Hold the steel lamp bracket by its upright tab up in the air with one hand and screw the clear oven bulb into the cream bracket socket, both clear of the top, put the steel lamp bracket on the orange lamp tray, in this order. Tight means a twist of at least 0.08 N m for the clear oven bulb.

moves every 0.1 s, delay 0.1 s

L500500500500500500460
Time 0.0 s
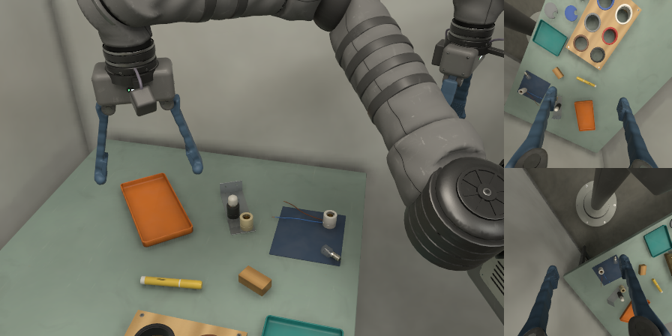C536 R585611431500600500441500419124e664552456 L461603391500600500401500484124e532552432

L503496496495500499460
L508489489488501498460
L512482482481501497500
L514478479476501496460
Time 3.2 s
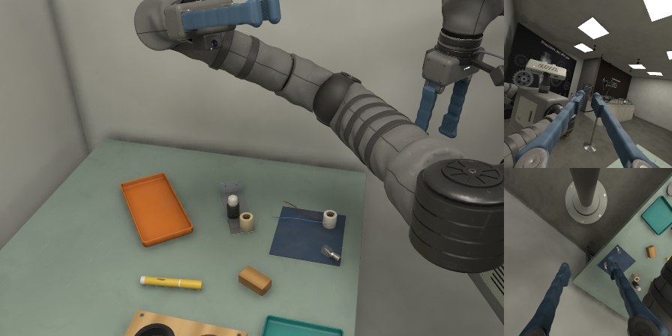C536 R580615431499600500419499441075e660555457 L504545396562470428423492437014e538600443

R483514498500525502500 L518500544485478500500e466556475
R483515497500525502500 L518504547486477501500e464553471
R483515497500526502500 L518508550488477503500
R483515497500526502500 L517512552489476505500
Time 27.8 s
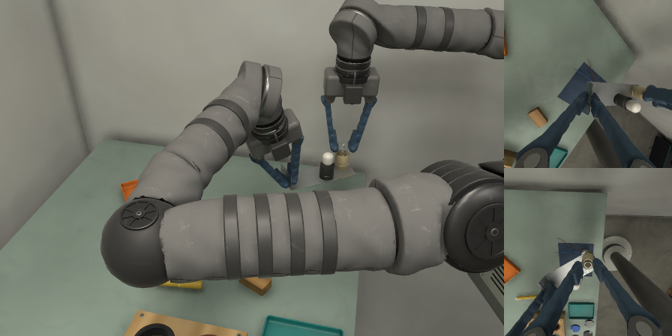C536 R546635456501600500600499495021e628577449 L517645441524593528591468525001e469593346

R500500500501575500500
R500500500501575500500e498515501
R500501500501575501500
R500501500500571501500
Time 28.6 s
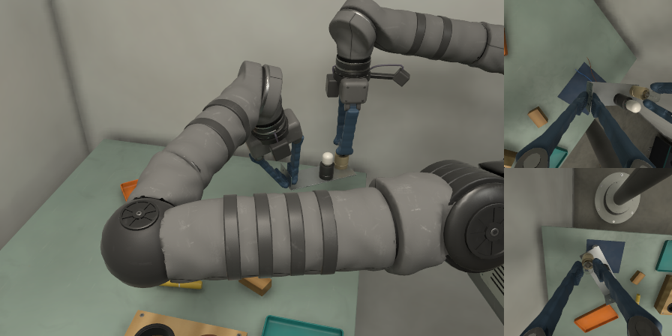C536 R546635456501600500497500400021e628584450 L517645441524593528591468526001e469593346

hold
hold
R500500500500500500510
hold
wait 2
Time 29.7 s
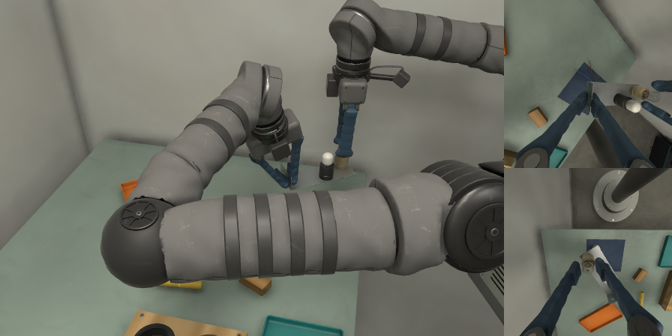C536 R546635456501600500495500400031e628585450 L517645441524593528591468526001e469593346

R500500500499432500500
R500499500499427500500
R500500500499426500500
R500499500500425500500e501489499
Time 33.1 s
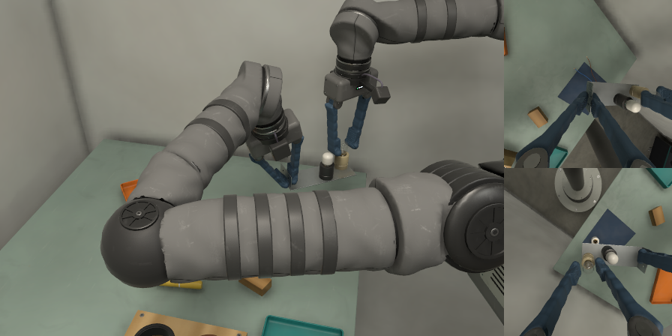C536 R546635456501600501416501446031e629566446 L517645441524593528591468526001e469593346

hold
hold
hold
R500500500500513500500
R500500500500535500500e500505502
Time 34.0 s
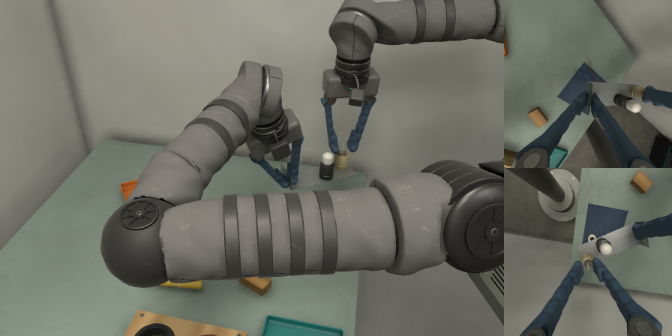C536 R546635456501600500400501501021e628567447 L517645441524593528591468526001e469593346

R501500500501575501500
R500500500501575501500
R500500500501575501500e501508503
R500500500500575500500
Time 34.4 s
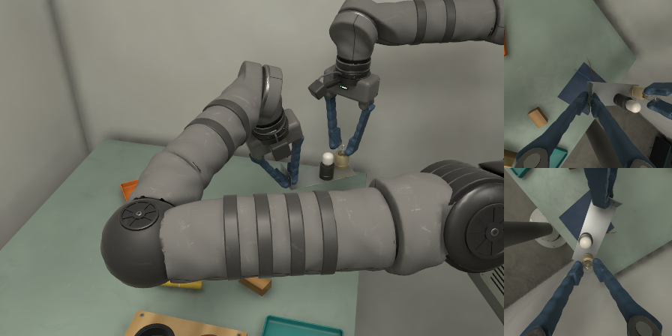C536 R546635455501600500432500573021e629568447 L517645441524593528591468525001e469593346

R500500500500575500500
R500500501501575500500
R500500500501575500500
R500500500501575500500
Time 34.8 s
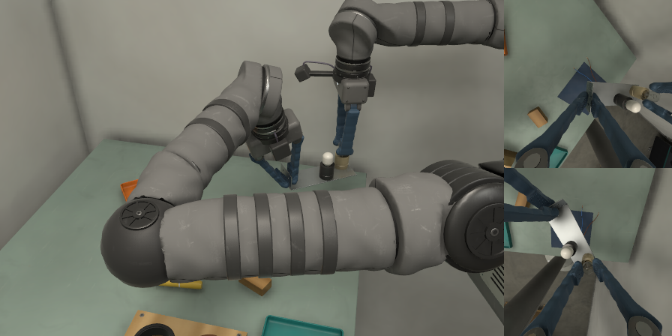C536 R546635456501600500497500600021e629571448 L517645441524593528591468525001e469593346

R501500500501575500500e501510504
R501500500501575500500
R500500500501575500500
R500501500501575501500
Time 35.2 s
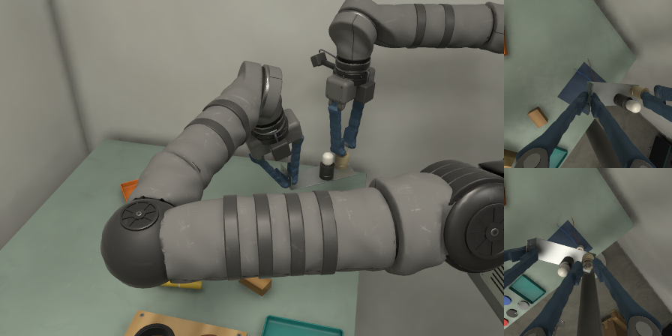C536 R546635455501600500571499570021e629573449 L517645441525593528591468525001e469594346

R500500500501575500500
R500500500501575500500
R500500500500576500500e499513502
R500500500500575501500e500515502
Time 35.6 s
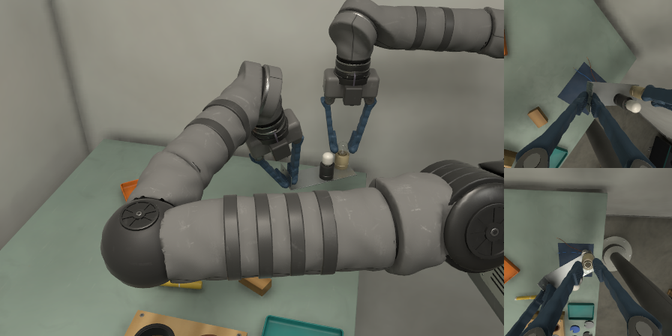C536 R546636456501600501599499486021e628576449 L517645441524593528591468525001e469593346

R501500500500575501500e500515502
R501501500501575500500e499514502
R500501500501575500500
R500501500501575500500
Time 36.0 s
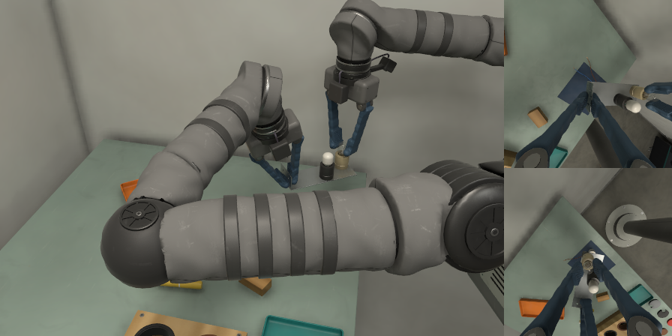C536 R546636455501600500557500418021e628581450 L517645441524593528591468525001e469593346

R500500500500563500500
R500500500500541500500
hold
R500500500500507500500
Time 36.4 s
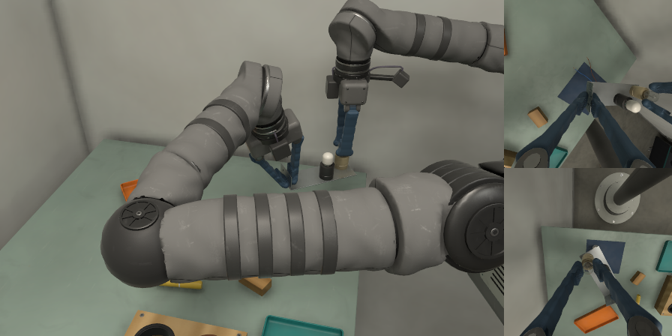C536 R546636456501600500497500400021e628584450 L517645441524593528591468526001e469593346

hold
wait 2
R500500500500500500510
hold
hold
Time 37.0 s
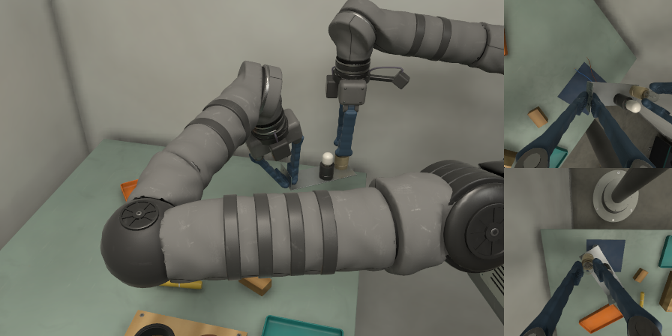C536 R546636456501600500493500400021e628584450 L517645441524593528591468526001e469593346

hold
hold
hold
R500500500500496500500
R500500500500477500500
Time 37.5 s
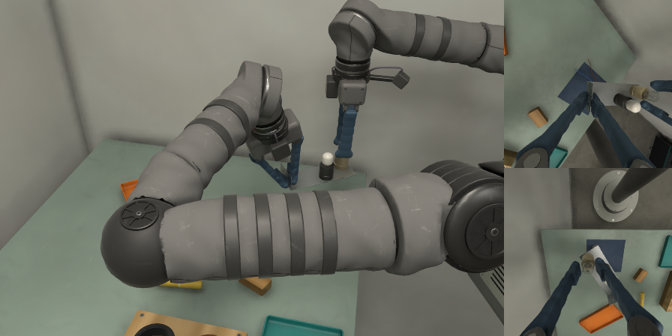C536 R546636456501600500493500400031e628584450 L517645441524593528591468526001e469593346

R500500500500455500500
R500499500499437500500
R500499500499429500500
R500500500499427500500e502490500
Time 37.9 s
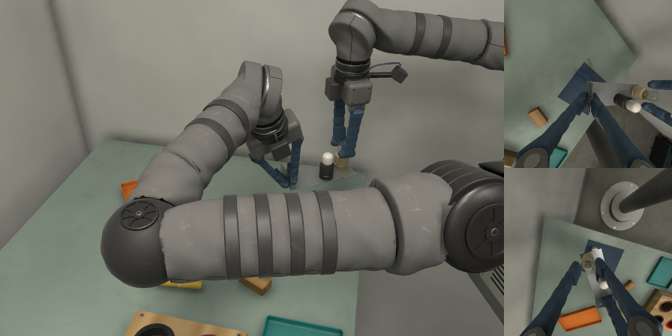C536 R546636456501600500530500405031e628582450 L517645441524593528591468526001e469593346

R501500500499426500500e502491500
R500500500499425500500
R500500500500425500500
R500499500500425500500
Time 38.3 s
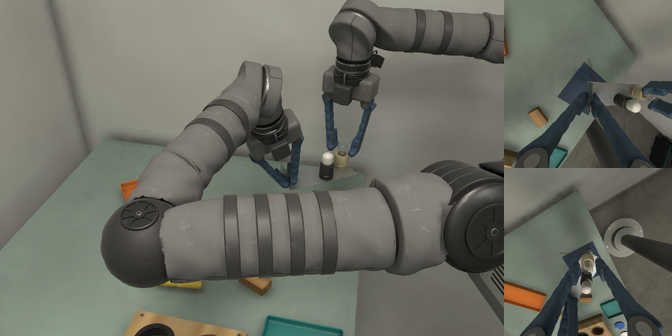C536 R546636455501600500590499456031e628579450 L517645441524593528591468526001e469593346

R500500500500425500500
R500500500499425500500
R500500500499425500500
R500500500499425500500e501493499
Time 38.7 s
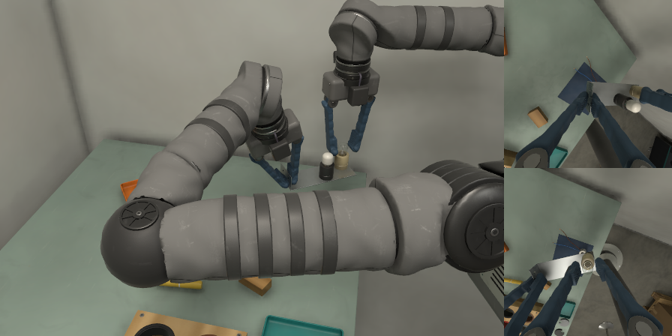C536 R546636455501600500593499536031e629574449 L517645441524593528591468526001e469593346

R500499500499425500500e501494499
R500500501499425500500
R500500501500425500500
R500500500500425500500
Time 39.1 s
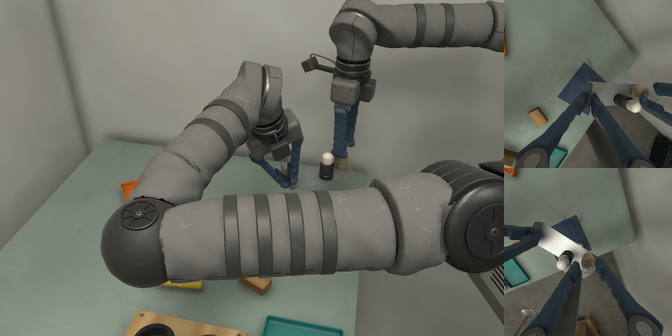C536 R546636455501600500547499589031e629572449 L517645441524593528591468526001e469593346

R500500499500425500500
R500500500499425500500
R500500500499425500500
R500500500499425499500
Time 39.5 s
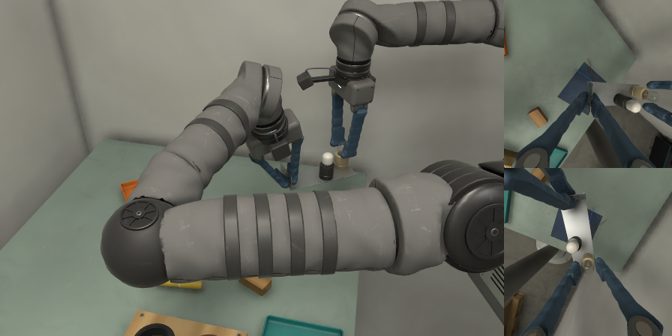C536 R546636455501600501457500590031e629569448 L517645441524593528591468526001e469593346

R500500500499425499500e500497499
R500500500500425500500
R500500500499425500500
R500500500499425500500
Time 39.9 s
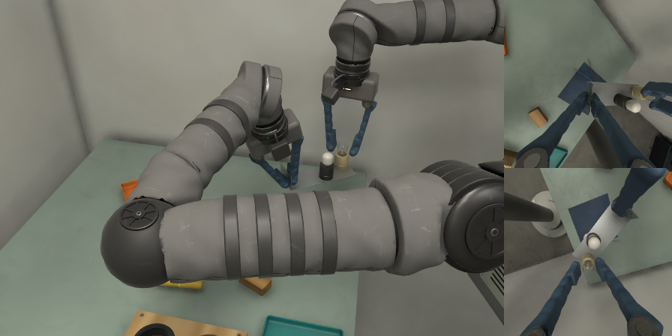C536 R546636455501600500405501530031e629568447 L517645441524593528591468526001e469593346

R500499500499429499500
R500499500500448500500
R500500500500470500500
hold
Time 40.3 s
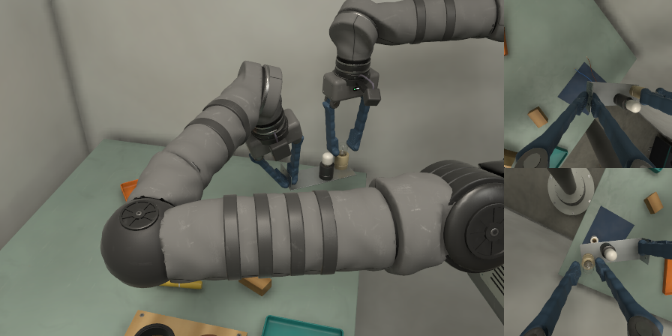C536 R546636456501600500408501462031e628566447 L517645441524593528591468526001e469593346

hold
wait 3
R500500500500500500484
hold
hold
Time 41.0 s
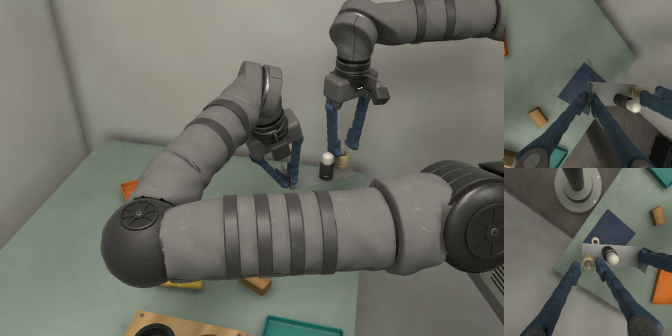C536 R546636456501600500416501446031e629566447 L517645441524593528591468526001e469593346

hold
R500500501
hold
R500500501500504500500
R500500500500522500500
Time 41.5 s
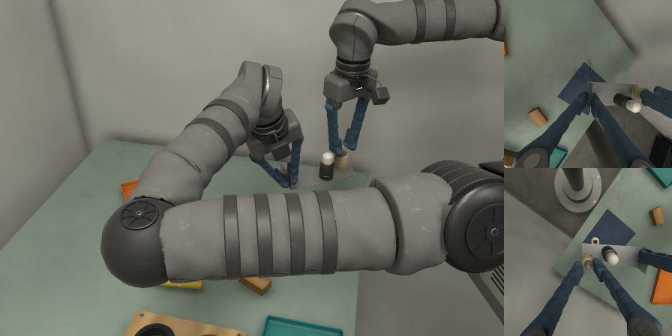C536 R546636456501600500416501446021e628566447 L517645441524593528591468526001e469593346

R500500500500543500500
R500500500500560500500e500506502
R500500500500568500500
R500500500500571500500
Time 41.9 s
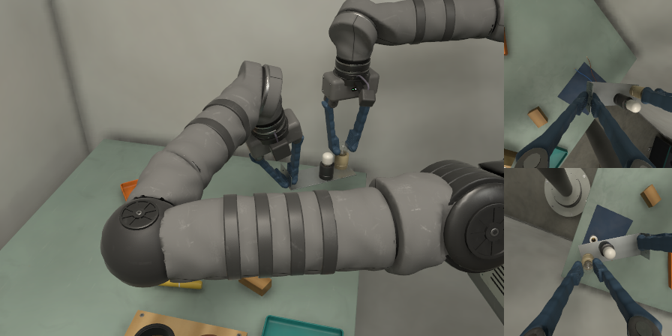C536 R546636456501600500402501479021e628567447 L517645441524593528591468526001e469593346

R500500500501572500500
R500500500501572500500
R500501500501572500500
R500501500501572500500e502508504
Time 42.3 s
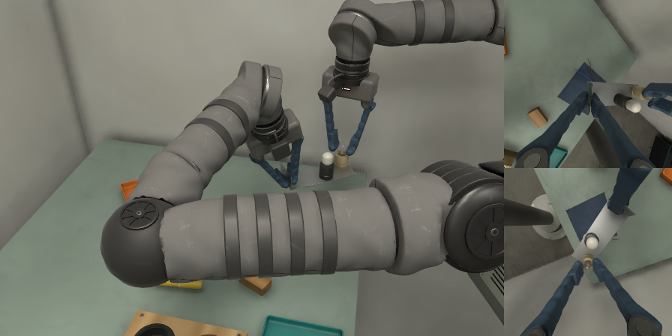C536 R546636456501600500416501554021e628568447 L517645441524593528591468526001e469593346

R500500500501572500500
R500500500501572500500
R500500500501572500500
R500500500501572501500
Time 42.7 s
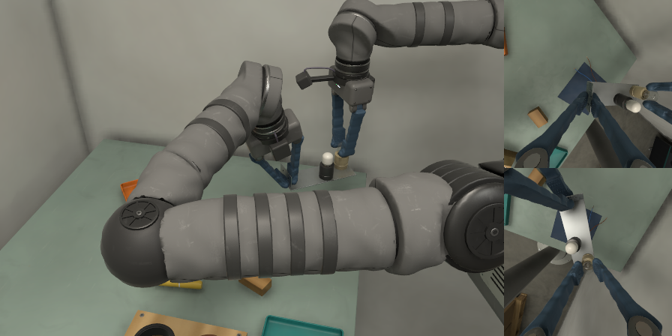C536 R546636456501600500469500595021e628571448 L517645441524593528591468526001e469593346

R500501500501572501500
R500500500501572501500
R500500500500572500500e500510503
R500500500500572500500e500511502
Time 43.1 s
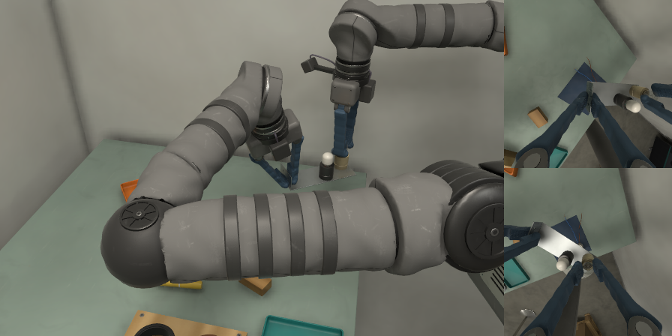C536 R546636456501600500546500589021e629572449 L517645441524593528591468526001e469593346

R500501500500572500500e499512502
R500501500500572500500e500511502
R500500500500572500500e500511502
R500500500500573500500
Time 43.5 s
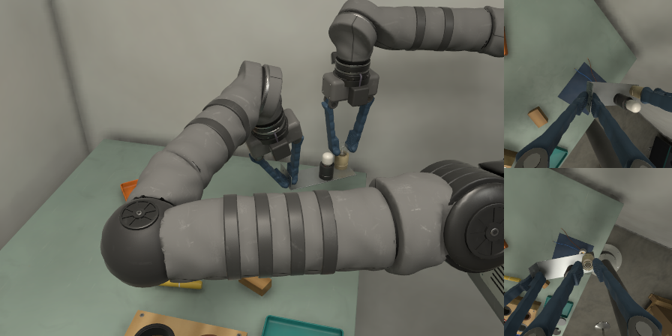C536 R546636456501600500598499520021e629576449 L517645441524593528591468526001e469593346

R500500500501572500500
R500500500501572500500
R500501500501572500500
R500500500500572500500
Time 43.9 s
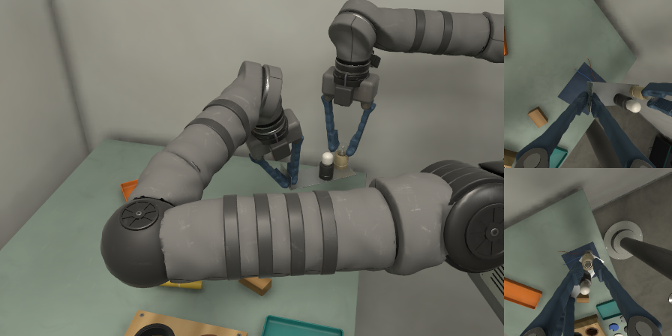C536 R546636456501600500583499445021e628579450 L517645441524593528591468526001e469593346

R500501500500572500500
R500500500500572500500e499516501
R500500500501569500500
R500500500500551500500
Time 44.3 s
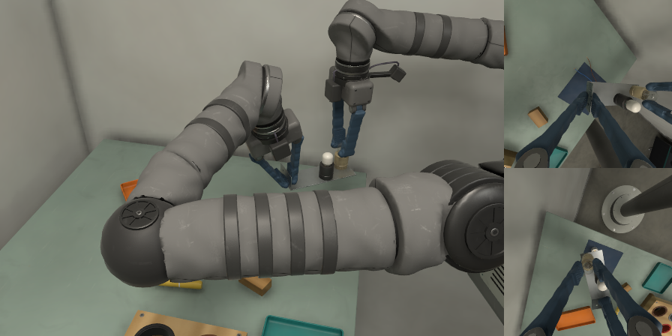C536 R546636456501600500520500402021e628582450 L517645441524593528591468526001e469593346

hold
R500500500500512500500
hold
hold
